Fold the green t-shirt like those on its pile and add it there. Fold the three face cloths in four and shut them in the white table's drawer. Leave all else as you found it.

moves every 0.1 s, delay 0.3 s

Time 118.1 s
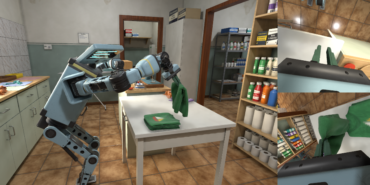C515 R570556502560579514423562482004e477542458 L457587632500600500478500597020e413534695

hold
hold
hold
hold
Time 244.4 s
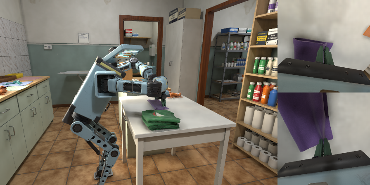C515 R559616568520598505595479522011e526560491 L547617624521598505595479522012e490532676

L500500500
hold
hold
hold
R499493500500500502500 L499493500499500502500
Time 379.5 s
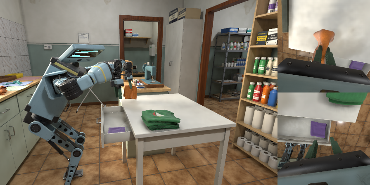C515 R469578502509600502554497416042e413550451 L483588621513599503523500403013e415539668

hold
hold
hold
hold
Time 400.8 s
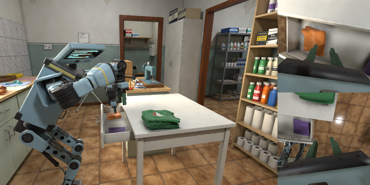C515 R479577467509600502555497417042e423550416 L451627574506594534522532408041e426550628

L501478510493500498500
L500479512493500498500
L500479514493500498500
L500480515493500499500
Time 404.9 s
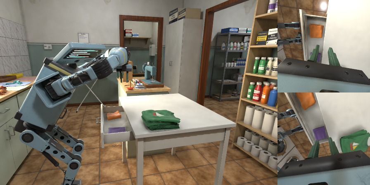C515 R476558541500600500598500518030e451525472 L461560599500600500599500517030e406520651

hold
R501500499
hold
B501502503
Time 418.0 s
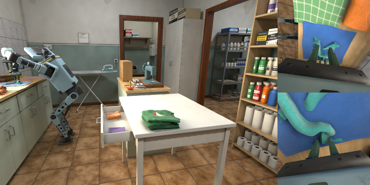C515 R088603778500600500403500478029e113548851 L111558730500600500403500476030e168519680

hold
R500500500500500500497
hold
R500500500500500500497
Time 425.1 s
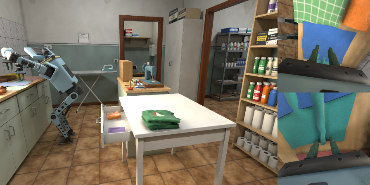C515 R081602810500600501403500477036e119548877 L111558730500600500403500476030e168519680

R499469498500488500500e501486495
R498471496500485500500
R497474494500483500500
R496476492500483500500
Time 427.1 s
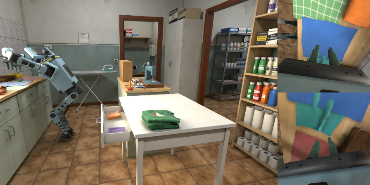C515 R075574811500600500427500432028e115537874 L108558738500600500403500476030e164519688

B506465498
B506464498
B506465498
B505466498
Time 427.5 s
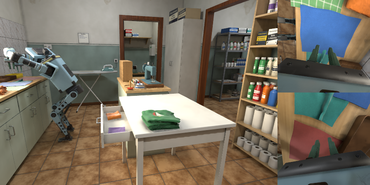C515 R069574825500600500426500432028e109537888 L101558752500600500403500476030e158519701

B505468498
B505470498
B505474498
B504478499
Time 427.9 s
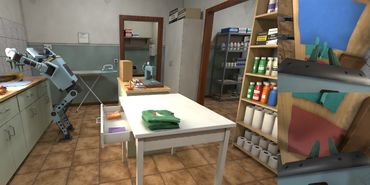C515 R063574840500600499426500433028e104537903 L095558767500600500403500477030e151519716

B503482499
B502487499
B501493500
hold
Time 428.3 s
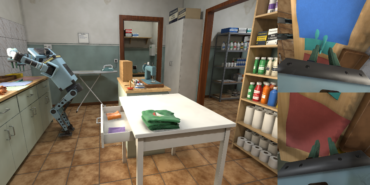C515 R059575851500600499426500433028e100537913 L090558777500600500403500478030e146519726

hold
hold
hold
hold
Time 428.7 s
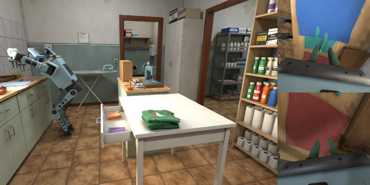C515 R058574852500600500426500433028e099537915 L090558779500600500403500478030e146519728

hold
hold
R501500496500498500500 L502501502500496500497
R501500493500496500500 L503503505500492500500
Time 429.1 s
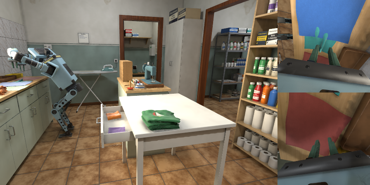C515 R058574852500600500426500433028e099537915 L090558779500600500403500478030e146519727

R501501488500495500500 L505505508500489500500
R502501485500493500500 L507507511500485500500
R502501484500492500500 L508508512500483500500
R502502484500492500500 L508508512500484500500
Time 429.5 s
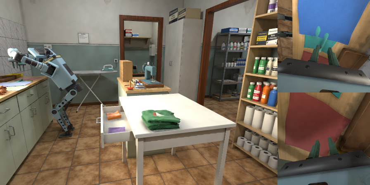C515 R059575849500600500429500429028e098537913 L091559781500600500406500467027e146519728

R502503483500492500500 L507509511500484500500
R502503483500492500500 L507509511501484500500
R502503484500493500500 L507510511501484500500
R502503484500492500500 L507510512500483500500e501495504
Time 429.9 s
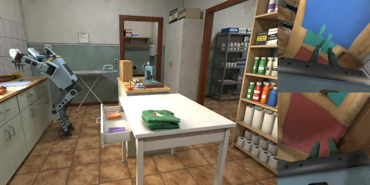C515 R060575842501600500439500421028e097538907 L094563786500600500417500444027e146518729

R502503484500492501500 L508510512500483500500e501494505
R502504483500493501500 L508510512500484500500
R502504483500492500500e499498486 L507511511500484500500e496503503
R502504483500492500500 L507512511500484500500e493508502
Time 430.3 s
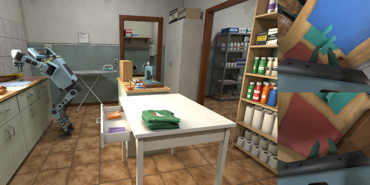C515 R060577835500600500448500414028e096538901 L098568791500600500434500425027e146516730

R502504483500492500500 L507512512501483500500
R502505484500492500500 L507512512501483500500
R503505484500492500500 L507512512500484500500
R503506484500491500500 L507512512500484500500
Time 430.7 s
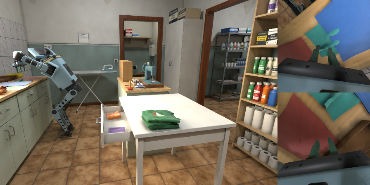C515 R061579827500600500459500409028e096538894 L101573796500600500455500411027e144518731

R503507484500490500500 L507513512500484500500
R503508483500490500500 L507514512500484499500
R504510483499490500500 L507515512501483500500
R504510483499490500500 L508515512501483500500
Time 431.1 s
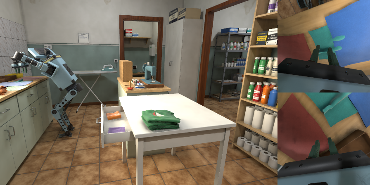C515 R063581820500600501472501404028e095540888 L104578802500600500479500402027e143517734

R504511483500490500500 L508515512500484500500
R505512484500490500500 L507516512500484500500
R505512484500490501500e501504487 L506517512500484500500
R504512484500491501500e502502487 L507517511500484500500
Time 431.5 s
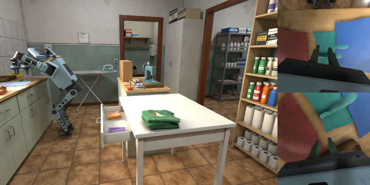C515 R064586812501600500488500401028e096543881 L108585807500600500504500400027e141517738

R504510487500493500500 L506513509500487500500
R503507491500495500500 L504509507501491500500
R501503495499497500500 L502505504501495500500
hold
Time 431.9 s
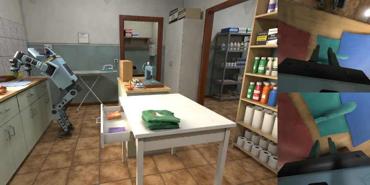C515 R066591806500600501501501400028e096544876 L111592812500600500527500404027e139517742

R500500500500500500500
hold
R500501500 L500500500
R499504500 L500504500
R499509501 L500508500e499500503
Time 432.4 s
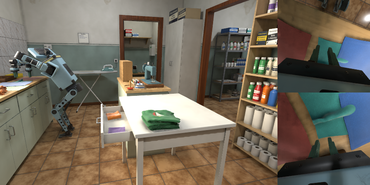C515 R067592804500600500504500400028e096545875 L111593813500600500531500405027e139517743

R500514501 L500513500
R500517501 L500516500
R500518501 L500518500499500500500
R499518500 L500518500
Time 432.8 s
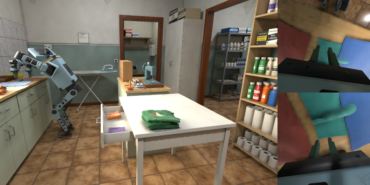C515 R066595804500600500504500400028e096547875 L111596813500600500531500405027e138518744

R500515501 L500515500
R500511500 L500510500
R500505500 L500505500
hold
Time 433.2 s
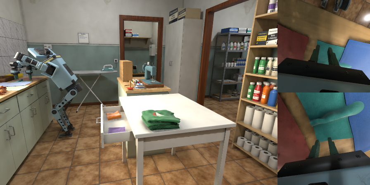C515 R066602805500600500504500400028e095551876 L111603813500600499531499405027e136521745

hold
hold
R500501500 L500500500
R500502500 L500502500
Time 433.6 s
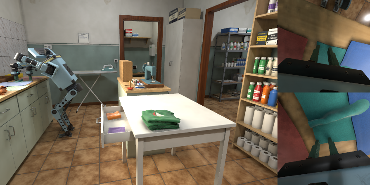C515 R066604805500600500504500400028e095552876 L111605813500600499531499405027e136521745

R500503500 L500503500
R500503500 L500503500
R500503500 L500503500
R500504500 L500503500
R500504500 L500503500
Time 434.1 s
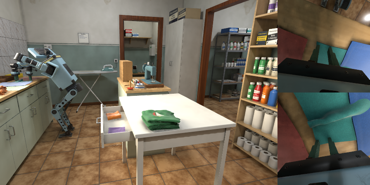C515 R066606805500600500504500400028e095553876 L111606813500600499531499405027e135522745

L500504500
R500504500
hold
hold
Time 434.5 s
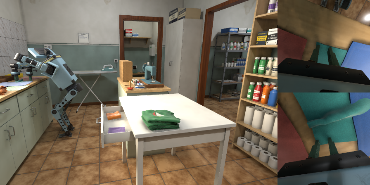C515 R066606805500600500504500400028e095553876 L111607813500600499531500405027e135522745

hold
R500503500500500500497 L500503500500500500497
hold
R500503500501500500497
L500503500500500499497
R500504500500500499497
L500503500500500500497
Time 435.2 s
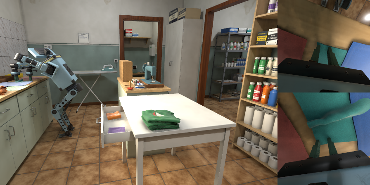C515 R066606805499600500504500400023e095553876 L111607813499600499531500405025e135522745

R500503501500500500497
L500503499500500500497
R499504500501500500497
L500503500500500499497
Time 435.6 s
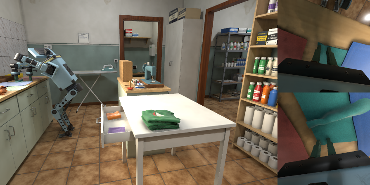C515 R066606805500600500503500400017e095553876 L111607813499600499531500405020e135522745

R500503500500500499497
L500503500500500500497
R500504500500500500497
L500503500500500500497
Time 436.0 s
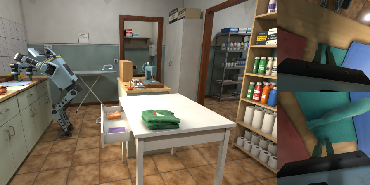C515 R066606805500600500503500400012e095553876 L111607813500600499531499405012e135522745

R500503501500500500497
L500503500501500499497
hold
hold
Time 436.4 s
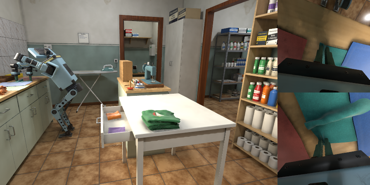C515 R066606805499600500503500400005e095553876 L112607813499600499531499405009e135522745

R499504500
R499504500501500499507
hold
hold
hold
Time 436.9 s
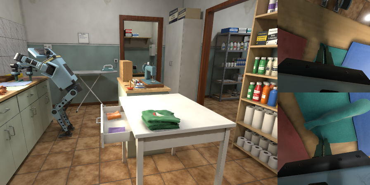C515 R066606805500600500503500400005e095553876 L112607813500600500531500405005e135522745

hold
R500503500
hold
hold
hold
R499504500
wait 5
R498497500500498501505 L501497500500503500505
R495490501500496501500 L503490500500507500500
R493481501500494500500 L505481500500510499500
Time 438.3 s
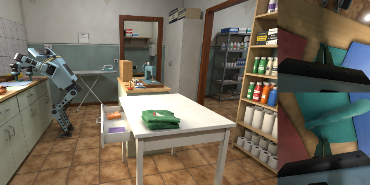C515 R066606805500600500503500400005e095553876 L112607813500600500531500405005e135522745

R493474502500493500500 L506475499500512499500
R492472504500500500500 L504473496500514500500
R492473507500507500500 L502473493500515500500
R492474511500512500500 L501474489499515500505
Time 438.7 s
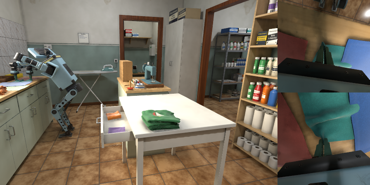C515 R064598805500600500512500401004e096550875 L113599813500600500518500402005e137520743

R491474514500514500500e502484509 L501475486499515500500
R492475516500515500500e501484510 L501476484500515500500e507503482
R495476516500515500500e501486510 L501476483500515500500e506507481
R498477515500515500500 L499477483500515500500
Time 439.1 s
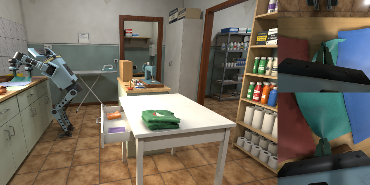C515 R059585811500600500493500400004e096544877 L114586807500600500492499400005e141517737

R500478514501516500500 L498477485500515500500
R503476514500516500505 L497477485499516500500
R505477515500516500500 L496477484499516500500
R506478515500516500500 L494478484500516499500
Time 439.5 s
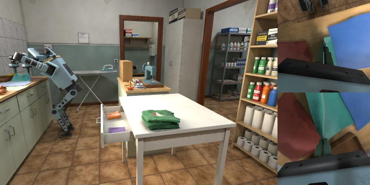C515 R059576817499600500472500404004e097538882 L114577801500600500472500404005e145519730

R508479514500516500500 L493479484500516499500
R509481513501516500500e505483513 L492481485499516500500
R509482512501516499500e508479513 L492481487499516501500
R510483511500515499500e506483511 L492483488500515500500
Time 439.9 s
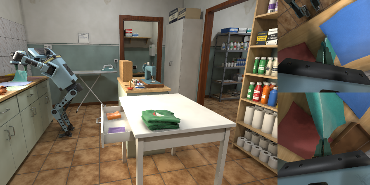C515 R062566823499600500450499414004e097533888 L111567794501600500449500414005e147519726

R510486510500515500500 L491485489500515500500
R511487510500516500500 L490487490500516500500
R512487510500516500500 L490488491500516500500
R513488509500516500500 L490488491499516500500e502495502
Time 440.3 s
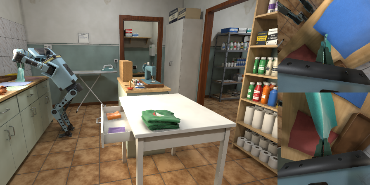C515 R066559828499600500431500428004e100526893 L107560788500600500430500428005e149519724

R514488508500516500500 L490488491499516500500e502494503
R515489508500516500500 L489489492500516500500e500497503
R515490508500516499500 L489491493500516500500
R516491508500515499500 L488491493499516501500
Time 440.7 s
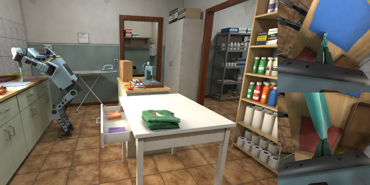C515 R072553832499600500415499447004e102523898 L103554784500600500415500448005e149518725

R517493507500515500500e506491511 L487492494500515501500
R514495505500513500500 L490495495500512500500
R511496503500509499500 L493497497500509500500
hold
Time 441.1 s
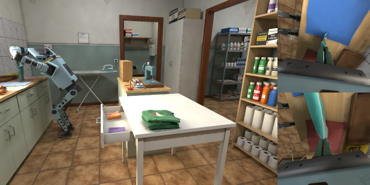C515 R079549835499600500405499469004e104519903 L097550781499600500405499470005e147518726

R501500501500501500500 L498500500
L500500500499500500500
R500500500
hold
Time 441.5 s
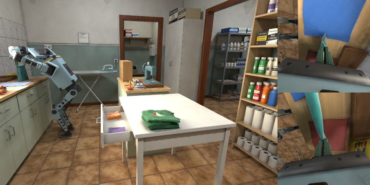C515 R082548836500600500403500477004e105518905 L095549780500600500403500477005e146519727

hold
hold
hold
hold
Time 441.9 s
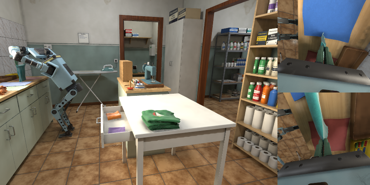C515 R082548836500600500403500477004e105518905 L095549780500600499403499477005e146519727

hold
hold
hold
hold
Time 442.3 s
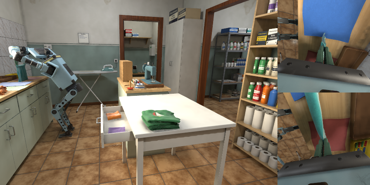C515 R082548836500600500403500476004e105518905 L095549780500600499403499477005e146519727

hold
hold
hold
hold
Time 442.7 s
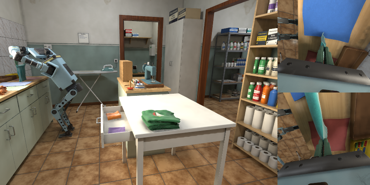C515 R082548836500600500403500476004e105518905 L095549780500600499403499477005e146519727

hold
hold
hold
hold
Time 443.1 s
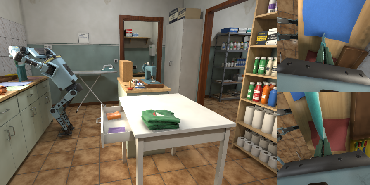C515 R082548836500600500403500476004e105518905 L095549780500600499403499477005e146519727

B498502496
B493505487
B487509476
B481513465
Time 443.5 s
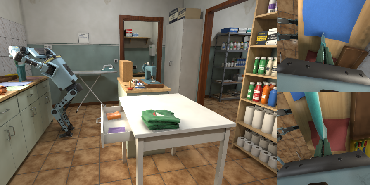C515 R082548836500600500403500477004e105518905 L095549781500600499403500478005e146519727

B476517455
B471521446
B468524438
B465526432
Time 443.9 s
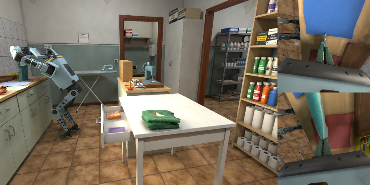C515 R091548846500600500401500487004e122518912 L099549789500600499401500488005e144519731

B463528427
B461529425
B461530424
B461530424
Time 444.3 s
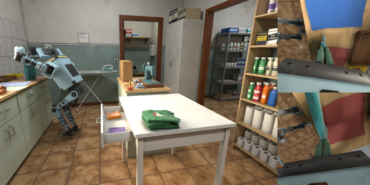C515 R113548862500600500400500508004e156518920 L109549804500600499400500508005e141519738

L499500499 B463529427
B465527432
B468524437
B471521444
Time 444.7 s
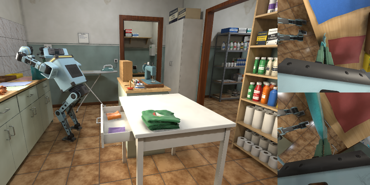C515 R141548873500600500405500530004e197518920 L124549818499600499405499531005e140519747

B476517453
B481513463
B486509474
B492505486
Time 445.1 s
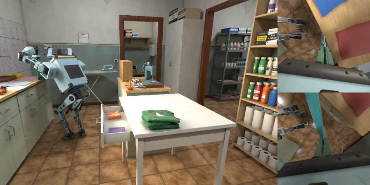C515 R164548878500600500411500547004e226518914 L137549827499600500412499547004e140519754

B497502494
B496501494
B490501488
B484502479
